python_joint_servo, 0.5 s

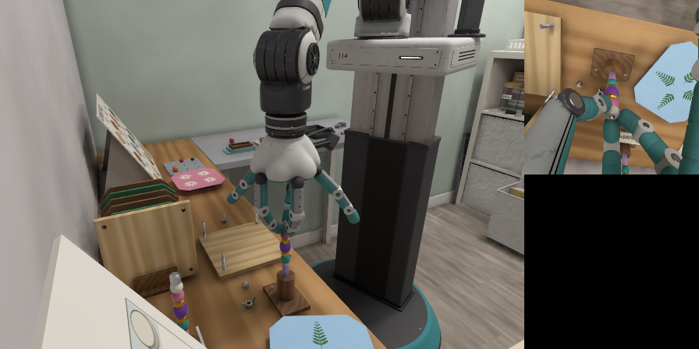R joints -14 57 80 0 42 -10, 661 153 163, 0 0 -100, 91 41 0, 12, tips 0 -13 146, 104 -34 136, 8 12 146, -8 11 146, -108 -35 134. Torso joints 864. Camera 1028 454 444, -67 -64 -38, -68 73 -2
arm.servo_j([-0.249, 1.000, 1.404, -0.005, 0.738, -0.174])
arm.gripper.move(0.012)
arm.move_thumb(0.000, -0.013, 0.146)
arm.move_index(0.104, -0.034, 0.136)
arm.move_middle(0.008, 0.012, 0.146)
arm.move_ring(-0.008, 0.011, 0.146)
arm.move_little(-0.108, -0.035, 0.134)
torso.move(0.864)

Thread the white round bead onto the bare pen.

arm.servo_j([-0.249, 1.001, 1.403, -0.004, 0.738, -0.174])
arm.gripper.move(0.137)
arm.move_thumb(0.000, -0.081, 0.150)
arm.move_index(0.086, -0.028, 0.147)
arm.move_middle(0.052, 0.071, 0.147)
arm.move_ring(-0.049, 0.068, 0.148)
arm.move_little(-0.086, -0.028, 0.147)
